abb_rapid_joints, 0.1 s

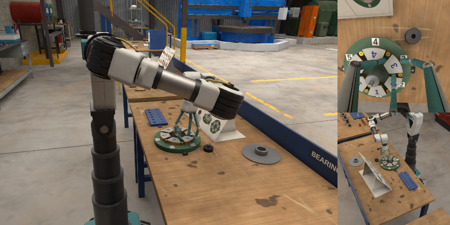R joints 70 24 -88 104 -109 88 21, 396 24 867, -1 1 -100, -53 -85 -1, 48, tips 0 -32 199, 24 14 199, -28 16 199. Torso joints 417. Base. Camera -19 -991 1434, 28 89 -37, 96 -29 1
MoveAbsJ [70.5,24.4,-88.2,103.8,-109.2,87.6,21.3], vmax, fine, tool0;
g_MoveTo 48.2;
Set_thumb [0.0,-31.9,199.1];
Set_index [23.5,13.9,199.4];
Set_middle [-27.9,16.1,198.9];
Set_torso [417.0];
Set_base [0.0,0.0,0.0];

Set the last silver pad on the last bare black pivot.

MoveAbsJ [70.4,24.3,-88.4,104.0,-109.7,87.6,21.6], vmax, fine, tool0;
g_MoveTo 52.0;
Set_thumb [0.0,-33.0,199.3];
Set_index [23.2,13.9,199.4];
Set_middle [-31.2,17.2,199.6];
Set_base [-0.1,-0.1,0.0];
